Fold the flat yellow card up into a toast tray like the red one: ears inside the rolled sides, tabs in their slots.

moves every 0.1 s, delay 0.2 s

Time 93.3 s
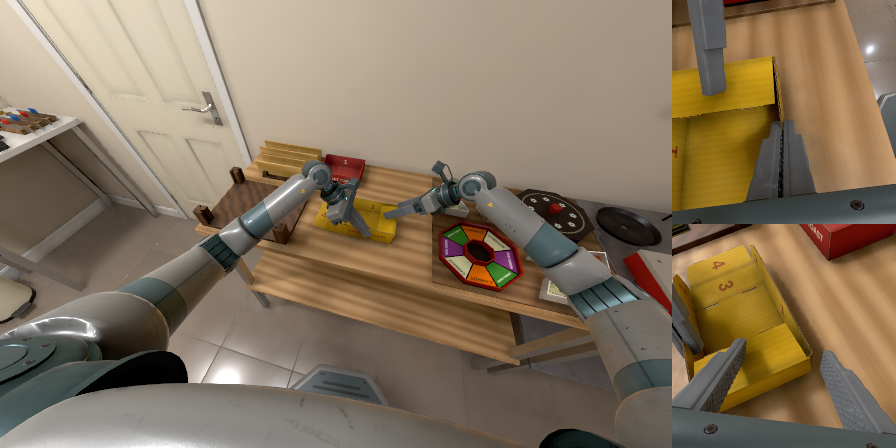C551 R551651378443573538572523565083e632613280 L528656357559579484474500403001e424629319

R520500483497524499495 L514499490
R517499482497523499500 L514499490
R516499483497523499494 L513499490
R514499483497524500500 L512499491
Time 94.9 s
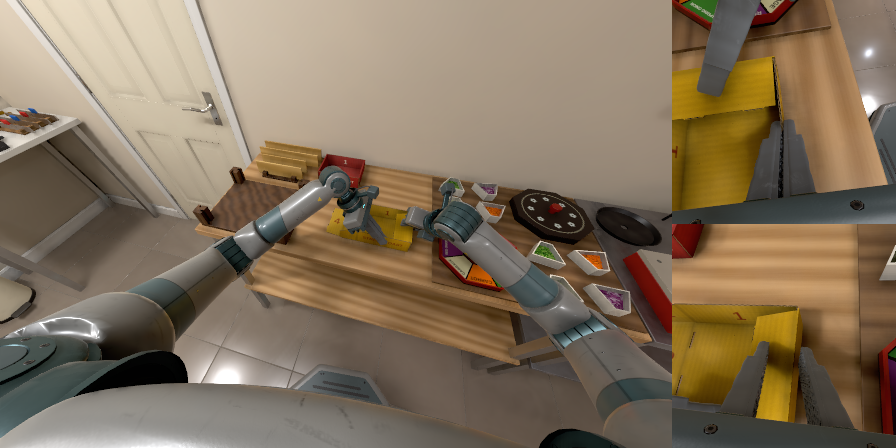C551 R560651364497580560593524474034e623628274 L539656351559579484473500404001e431631319

R500516499496500487493
R501515499496500486500e491493519
R500513499496499487500e495486521
R503509499497499491500e502483517
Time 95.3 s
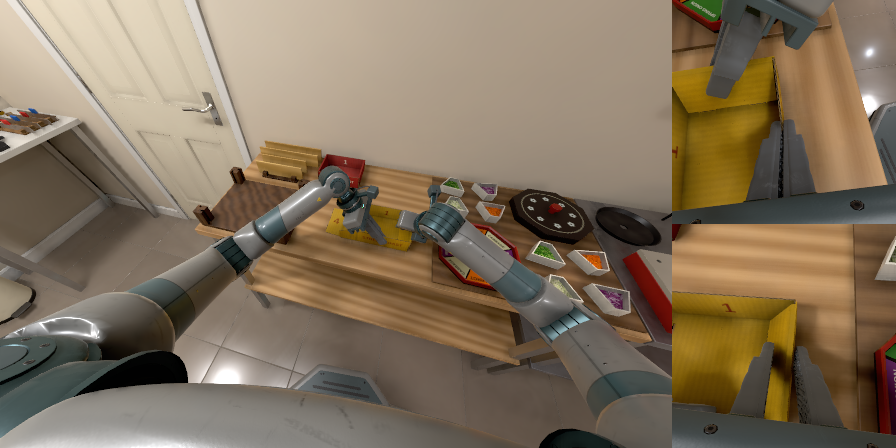C551 R560656364509581557596509472023e619628279 L539656351559579484474500403001e431631319

R505505498498499496495e507485509
R506503497499500499500e510487504
R505502497e509489503
R504502498e506492502
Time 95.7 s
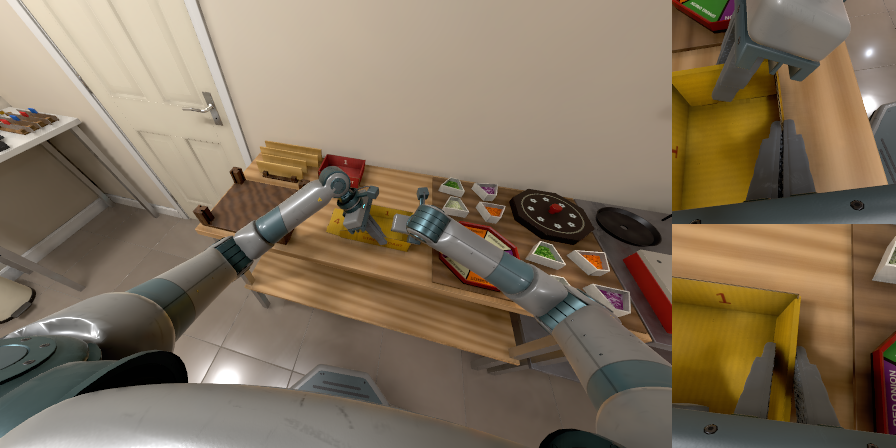C551 R561658364515582556596500473019e620624282 L539656351559579484474500404001e431631319

hold
R503502499499500499491 L498499500
R504502499499500499491 L498499500500500500500
R503502499499500499492
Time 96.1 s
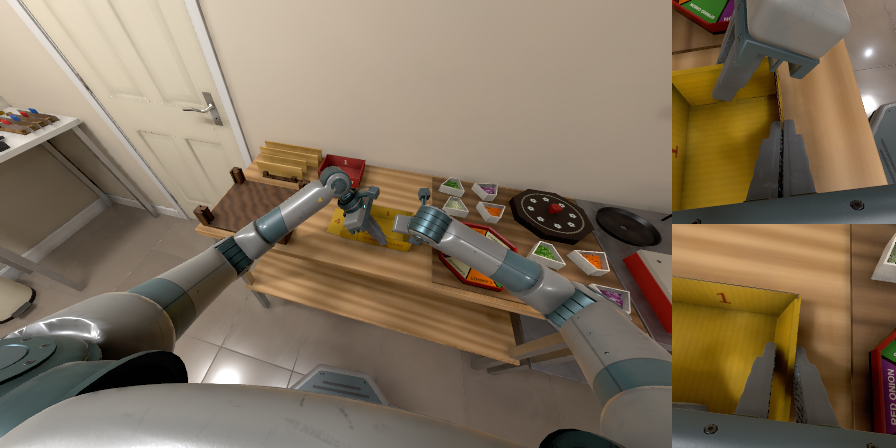C551 R562658363515582556596501473017e623621283 L539656351559579484473500404001e431631319

R503503499499500499493
R502503499499500498494
R501503499499500499495
hold
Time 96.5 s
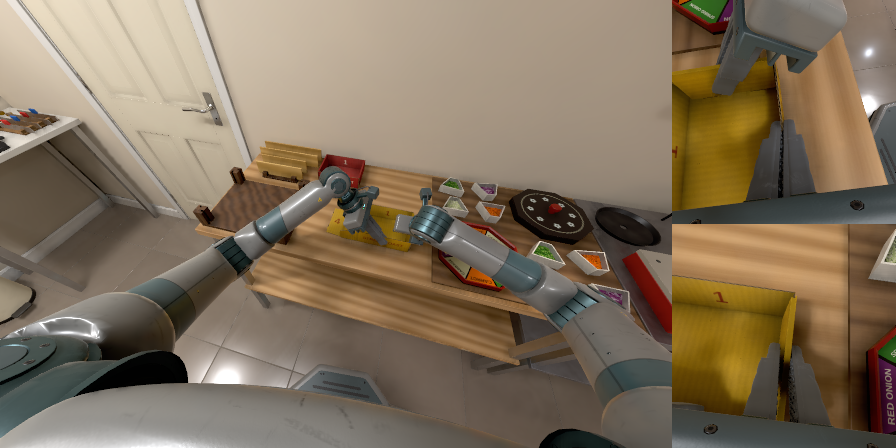C551 R563658363515582556596501473007e623621283 L539656351559579484473500404001e431631319

hold
R499506500
R499509500
R499511500
R499513500
R499515500
